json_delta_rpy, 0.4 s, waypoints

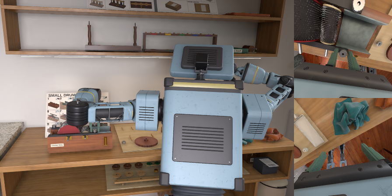R 381 -204 280, 0 0 -100, 0 -100 0, 110. L 199 567 129, 0 0 -100, 34 -94 0, 30. Base. Camera -1116 146 654, 97 9 -24, 10 -99 2

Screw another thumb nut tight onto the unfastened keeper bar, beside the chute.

{"right": {"position": {"x": 0.0, "y": 0.0, "z": 0.1}}, "left": {"position": {"x": -0.1, "y": 0.0, "z": -0.1}, "rotation": {"roll": 0.0, "pitch": 0.0, "yaw": 16.5}}}
